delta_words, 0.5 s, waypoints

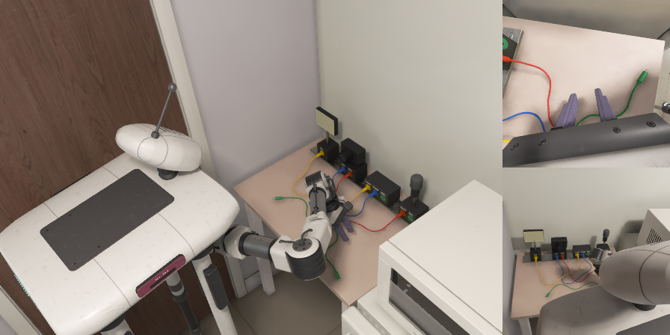R 141 1312 1073, 39 89 -25, -52 -2 -86, 32. Base. Camera 1378, -10 67 74, 99 14 0

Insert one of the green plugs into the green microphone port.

R left 48 down 18 near 108 cw 33 B500500500
